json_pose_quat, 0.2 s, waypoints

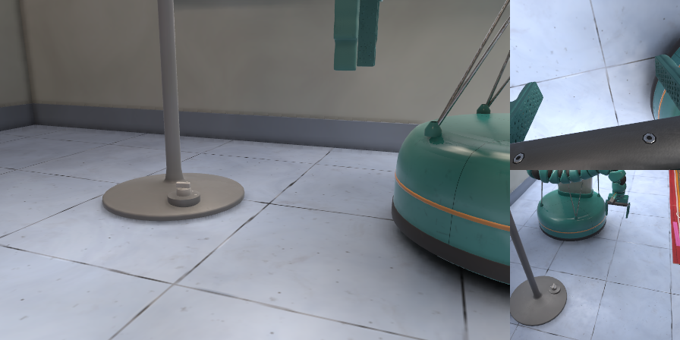R 297 393 326, 0 0 -100, -1 -100 0, 110. Camera 211 897 334, 36 -90 -26, -93 -38 0
{"arm": {"position": [0.297, 0.393, 0.326], "rotation": [0.001, 1.000, -0.006, -0.001], "gripper": 0.110}}

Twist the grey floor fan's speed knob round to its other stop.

{"arm": {"position": [0.334, 0.377, 0.303], "rotation": [-0.002, 1.000, -0.026, 0.003], "gripper": 0.070}}
